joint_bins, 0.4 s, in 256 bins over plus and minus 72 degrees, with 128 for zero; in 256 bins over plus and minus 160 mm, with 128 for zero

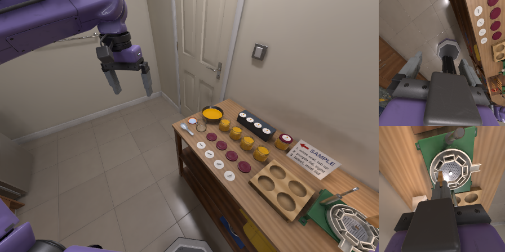R joints 128 17 -65 97 68 -66 65, 300 -643 182, -1 0 -100, -65 76 1, 5. L joints 151 34 49 82 -1 -122 75, 494 228 482, 0 0 -100, 0 -100 0, 94. Torso joints 810. Base. Camera 131 9 708, 70 8 -71, 11 -99 0

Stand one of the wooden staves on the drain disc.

125 130 131 125 128 130 129 0 128 128 128 128 128 128 128 255 128 128 128 128
